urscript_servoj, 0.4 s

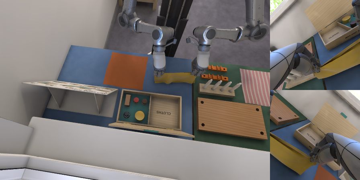R joints 2 15 -50 123 -17 -84 43, 445 -61 121, 5 1 -100, 99 15 5, 0, tips 17 42 136, 27 54 136, 6 55 136, -11 51 131. L joints 11 38 -67 132 -16 -94 82, 407 147 121, 5 1 -100, -99 -15 -5, 0, tips 17 -40 136, 27 -54 135, 7 -55 137, -11 -51 132. Torso joints 882. Base. Camera 941 -139 926, -41 -6 -91, -15 99 1
servoj([0.0345, 0.2543, -0.8722, 2.1465, -0.2884, -1.4634, 0.7529]) # right
rq_move(255) # right
set_thumb([0.017, 0.042, 0.136]) # right
set_index([0.027, 0.054, 0.136]) # right
set_middle([0.006, 0.055, 0.136]) # right
set_ring([-0.011, 0.051, 0.131]) # right
servoj([0.1895, 0.6597, -1.1733, 2.2991, -0.2763, -1.6429, 1.4228]) # left
rq_move(255) # left
set_thumb([0.017, -0.040, 0.136]) # left
set_index([0.027, -0.054, 0.135]) # left
set_middle([0.007, -0.055, 0.137]) # left
set_ring([-0.011, -0.051, 0.132]) # left
set_torso([0.882])
set_base([0.000, 0.000, 0.0000])

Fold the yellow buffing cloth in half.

servoj([0.0195, 0.2662, -0.8812, 2.1292, -0.2959, -1.4125, 0.7538]) # right
set_thumb([0.019, 0.058, 0.131]) # right
set_index([0.023, 0.045, 0.132]) # right
set_middle([0.006, 0.050, 0.134]) # right
set_ring([-0.011, 0.052, 0.131]) # right
servoj([0.1719, 0.6614, -1.1889, 2.2824, -0.3034, -1.6315, 1.4449]) # left
set_thumb([0.019, -0.058, 0.130]) # left
set_index([0.023, -0.045, 0.132]) # left
set_middle([0.006, -0.047, 0.134]) # left
set_torso([0.881])
set_base([0.000, 0.000, 0.0001])
